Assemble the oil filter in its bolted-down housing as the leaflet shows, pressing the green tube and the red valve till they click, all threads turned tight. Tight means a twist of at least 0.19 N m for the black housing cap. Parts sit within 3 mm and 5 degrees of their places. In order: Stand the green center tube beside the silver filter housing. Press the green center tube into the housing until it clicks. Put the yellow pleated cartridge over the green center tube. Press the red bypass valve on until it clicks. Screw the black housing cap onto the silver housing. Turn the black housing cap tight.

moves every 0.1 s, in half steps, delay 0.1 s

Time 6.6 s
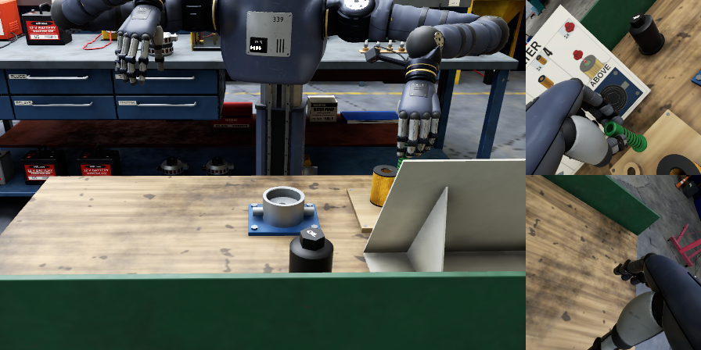C526 R441571512500600500480500402096t515488623i521606624m504606625r487607622l472604602e379550575 L567600478498600494527506596011t516467623i521441626m504441625r488447622l472444609e636561552

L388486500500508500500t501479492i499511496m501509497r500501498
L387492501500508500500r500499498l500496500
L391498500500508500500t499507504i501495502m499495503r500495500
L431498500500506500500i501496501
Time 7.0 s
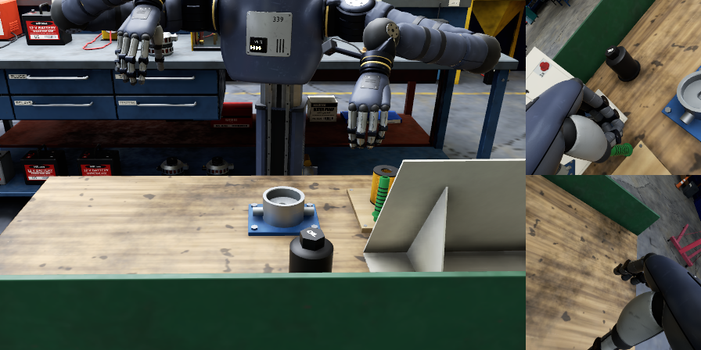C526 R441571512500600500480500402096t515488623i521606624m504606625r487607622l472604602e379550575 L542597478498600494533506594000t516455620i520447624m505448623r488447620l472442609e622569534

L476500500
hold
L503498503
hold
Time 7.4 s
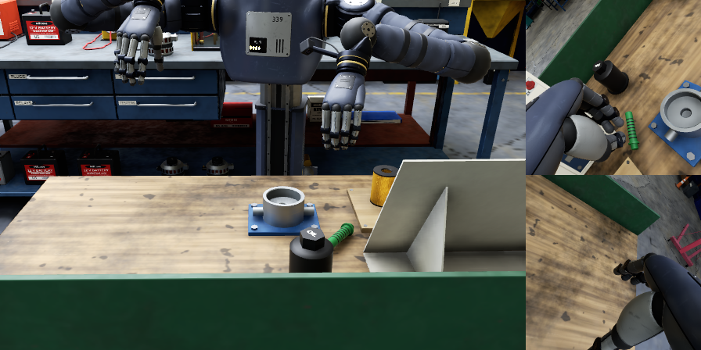C526 R440571512500600500480500402096t515488623i521606624m504606625r487607622l472604602e379550575 L536597478498600494534506594005t515463624i521443625m504443625r488443621l472440609e620570532

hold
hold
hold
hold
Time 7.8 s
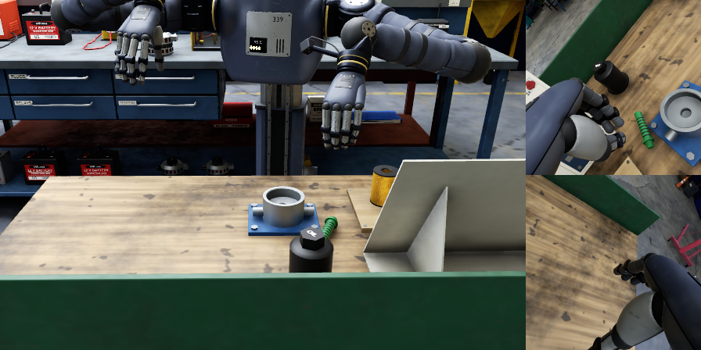C526 R440571512500600500480500402096t515488623i521606624m504606625r487607622l472604602e379550575 L536597478498600494534506594005t515463624i521443625m504443625r488442621l472440609e620570532

Lt500506502i500493502m500497501r500501500
Lt500520503i501478503m500485503r501510492l502504498
Lt500535502i502467502m501474504r502519474l507518486
Lt501538498i502466499m502464501r502517456l507522469
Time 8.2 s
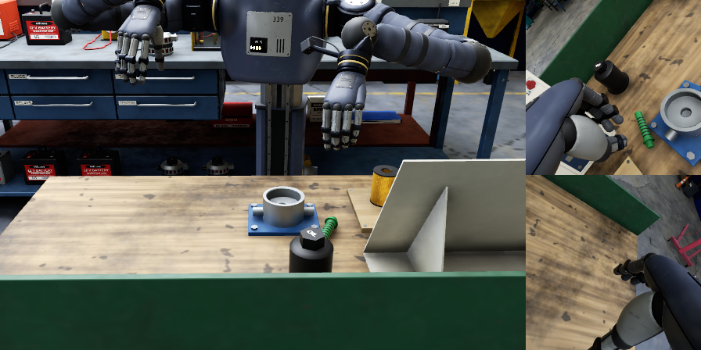C526 R440571512500600500480500402096t515488623i521606624m504606625r487607622l472604602e379550575 L536597478498600494534506594020t515470626i522433627m504438627r488446619l473441609e620570532

Lt500530495i501476496m503467497r501504460l503514459
Lt500516496i501485496m502478496r500498478l500503470
Lr500499493
Lr500500498l501500496
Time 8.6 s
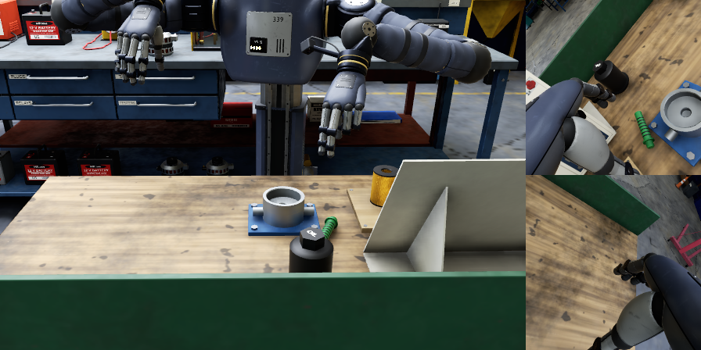C526 R440571512500600500480500402096t515488623i521606624m504606625r487607622l472604602e379550575 L536597478498600494534506594096t515510623i524397625m506397626r490460571l479462566e620570532

Lr500500498l501500498
L500500500t500491501i500508501m500504500r500499497l500499497
L500500497t500483501i500516501m500512500r500499497
L498500493t500484501i500515501m500512500
L496500489501496499500t500488500i500512500m500512500
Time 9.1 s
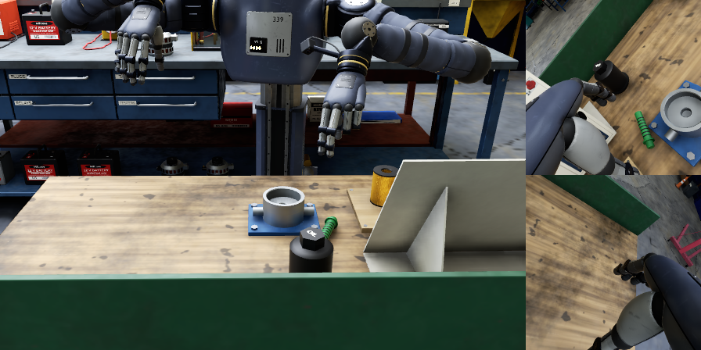C526 R440571512500600500480500402096t515488623i521606624m504606625r487607622l472604602e379550575 L536597478498600494534506594080t515499624i524407625m506402625r490460566l479461560e619570532

L495500488501488499500i500506500m500511500
L493500483501478499500i500504500m500505500
L494500479503470497500m500504500
L493500472502464494500
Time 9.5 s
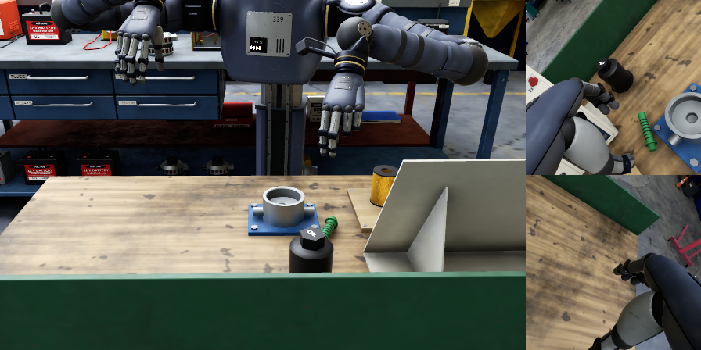C526 R440571512500600500480500402096t515488623i521606624m504606625r487607622l472604602e379550575 L535597474499600496523504597062t515491624i524415625m506413625r490460566l479461560e614571527

L489500467502464494500m500502500
L489500461504464496500
L489500455504464496500
L487504451502464494500
